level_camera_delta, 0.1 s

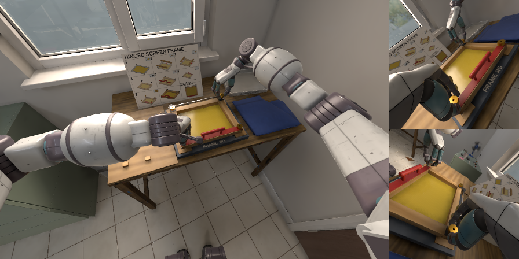R 157 549 659, 1 100 0, -98 0 -22, 17, tips 22 38 153, 34 76 155, 9 74 155. L -46 548 351, 1 100 0, -12 0 -99, 17, tips 22 -37 153, 34 -73 154, 9 -76 154. Base. Head -8 54. Camera 641, 0 80 59, 100 0 0

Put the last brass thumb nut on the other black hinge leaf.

R499501502500500500485t501514496i499493498m500493497 L499502500500500500485t502486496i498510496m500505498 B500500500 E500500
